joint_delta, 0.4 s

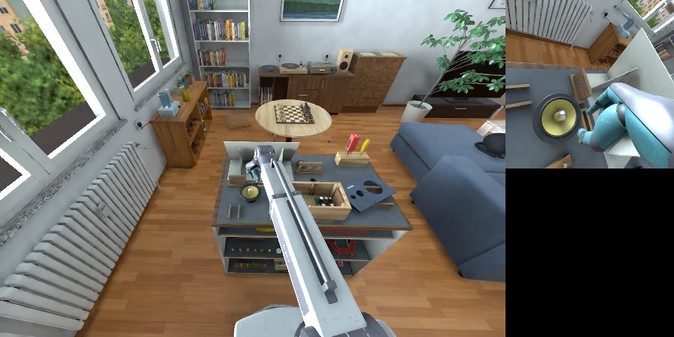R joints -13 89 140 8 -64 -29, 713 179 167, -9 -19 -98, 78 60 -19, 14, tips 15 25 122, 15 71 123, 6 36 87, -9 31 78, -18 32 70. Torso joints 694. Base. Camera 37 174 879, 73 2 -69, 2 -100 0

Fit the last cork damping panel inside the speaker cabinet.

R461488525419567730500t500500500i500500500m500500500r500500500l501500500 B500500500
